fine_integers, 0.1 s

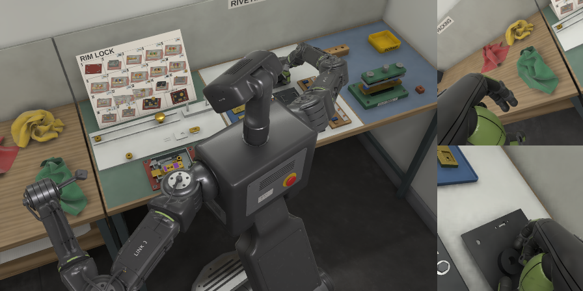R 522 -572 831, -1 0 -100, 98 21 -1, 28, tips 16 17 107, 16 77 107, 6 44 74, -10 40 66, -21 39 59. L 300 483 1101, 0 -1 -100, -100 0 0, 36, tips 15 -21 125, 24 -72 126, 6 -72 126, -10 -40 66, -22 -39 60. Base. Camera -542 517 2169, 53 -38 -76, -60 -80 -2
52164,-57223,83100,-19658,-24429,89,2845,1635,1692,10669,1604,7720,10734,590,4355,7443,-978,4007,6589,-2128,3928,5929,30007,48319,110103,22183,-22214,109,3641,1549,-2072,12481,2420,-7199,12554,611,-7226,12553,-980,-4023,6587,-2155,-3930,5958,0,0,0

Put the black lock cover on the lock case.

52120,-57265,83041,-19678,-24386,148,2099,1635,2188,10570,1606,7213,10734,588,4357,7453,-985,3994,6653,-2059,3930,5932,30040,48297,110102,22176,-22208,115,3647,1550,-2071,12481,2419,-7212,12557,613,-7215,12552,-983,-4026,6542,-2137,-3932,5928,-16,15,1
